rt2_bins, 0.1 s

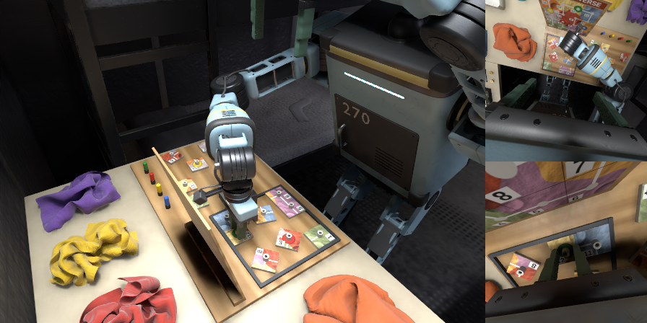R 516 -17 35, -1 0 -100, -8 -100 0, 28. L 432 -19 479, 0 0 -100, 0 -100 0, 110. Base. Camera 786 416 637, -43 -67 -61, -84 54 1

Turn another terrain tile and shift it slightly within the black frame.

0 127 128 134 128 128 126 191 128 128 128 128 128 128 0 128 128 128
